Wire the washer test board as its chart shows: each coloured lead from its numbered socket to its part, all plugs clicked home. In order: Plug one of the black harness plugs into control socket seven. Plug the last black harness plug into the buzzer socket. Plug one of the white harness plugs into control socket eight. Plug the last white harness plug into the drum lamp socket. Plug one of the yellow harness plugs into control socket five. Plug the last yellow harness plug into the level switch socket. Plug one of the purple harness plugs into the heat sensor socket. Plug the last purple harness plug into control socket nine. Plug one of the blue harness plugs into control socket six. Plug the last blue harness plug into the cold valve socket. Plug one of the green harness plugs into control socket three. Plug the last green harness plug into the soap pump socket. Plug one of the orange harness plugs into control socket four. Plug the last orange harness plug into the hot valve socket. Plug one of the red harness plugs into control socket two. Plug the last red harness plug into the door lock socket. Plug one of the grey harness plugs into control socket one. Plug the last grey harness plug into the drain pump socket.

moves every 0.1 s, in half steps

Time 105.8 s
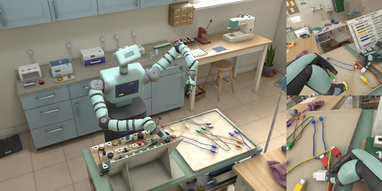C533 R535824618550559564548543423000t513532605i513548606m505536562e427796620 L568768668455587480459500591015t512480604i513441605m506464562e564729771

Rt500503499i501496499
Rt500509497i501491497m500501499
Rt501513496i502488496m500500498
R501498506i502489496m500500497
R501492506t500509497i501492497
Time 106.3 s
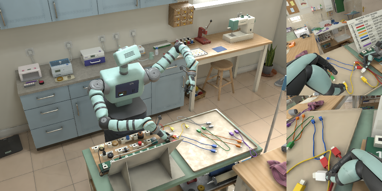C533 R535824618550559564548543423000t514534604i515541605m506536560e428796620 L568768668455587480459500591015t512480604i513441605m506464562e564729771

R501484506t500509498i501494498m500500497
R499474504t500510498i501495498
R497466500t501511497i501494497m500501498
R497466500t501511497i501492497m500501498
R496474502t501506498i500496499
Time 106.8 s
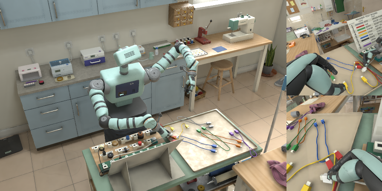C533 R535818618550559564548543424000t511536605i515540605m506537557e428792619 L568768668455587480459500591015t512480604i513441605m506464562e564729772

R496486502t503507498i501495498
Rt503502500i500499500m500500501
Rt503502500i500501501m500499503
Rm500499504
Rt503509497i501495498m500500504
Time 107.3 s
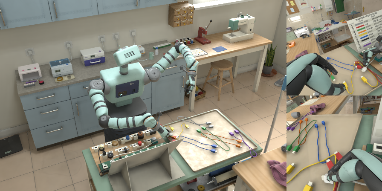C533 R535816618550559564548543424000t510534605i514543605m506536559e428792618 L568768668455587480459500591015t512480604i513441605m506464562e564729771

Rt503506498i501495499m500501500
Rm500500499
R496498499i500496499m500500499
Rt503503499i500499500m500500501
Rt503503499m500500502
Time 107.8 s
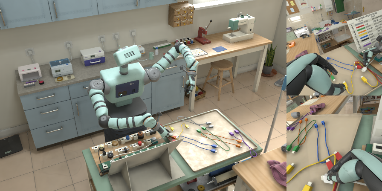C533 R535816618550558564548543424000t510534605i515542605m506537560e428792618 L568768668455587480459500591015t512480604i513441605m506464562e564729771

Rt502504498i500498499
R498496503i500497499
Ri500498499m500500499
Rt502504499i501500500m500500499
Rm499500500
Rt502503499i500501500m500500501
R499506502
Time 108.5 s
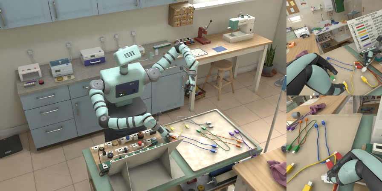C533 R535816618550559564548543424000t510533605i515541605m505537560e428792618 L568768668455587480459500591015t512480604i513441605m506464562e564729771

R499520502
R498526503
R498524503
R499518502
R499512502t501511497i501494497m500500499
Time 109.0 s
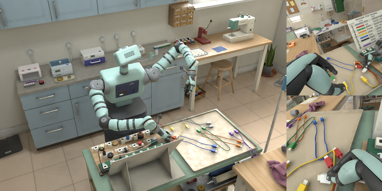C533 R535822618550558564548543424000t512534604i515539604m505537561e428795620 L568768668455587480459500591015t512480604i513441605m506464562e564729771

R496508502t501509498i501496498
Rt501500500i499506501m500500501
Rt500490500i498517502
R499504502t500487499i499520502m500500502
Rt500488499i498522500
